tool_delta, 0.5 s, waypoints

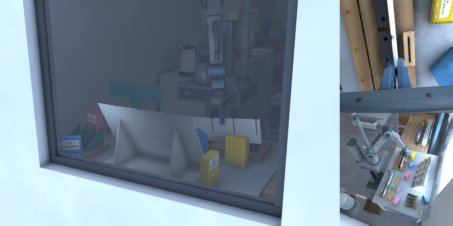R 227 585 1808, 13 99 1, -47 7 -88, 4. Base. Camera 1507, 0 29 96, 100 1 0

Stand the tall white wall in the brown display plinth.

R499500509500500500496 B500500500
